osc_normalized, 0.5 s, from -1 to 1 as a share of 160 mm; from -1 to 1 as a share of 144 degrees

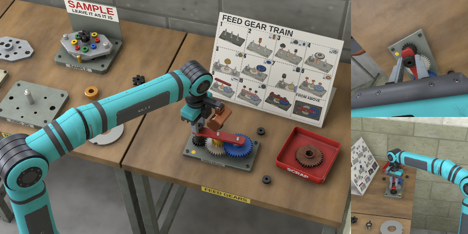R 558 -344 100, 0 0 -100, 97 -25 0, 27. Camera -524 -809 1565, 57 29 -77, 36 -93 -8

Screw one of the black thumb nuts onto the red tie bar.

[0.000, 0.000, 0.000, -0.001, 0.001, -0.145, 0.59]
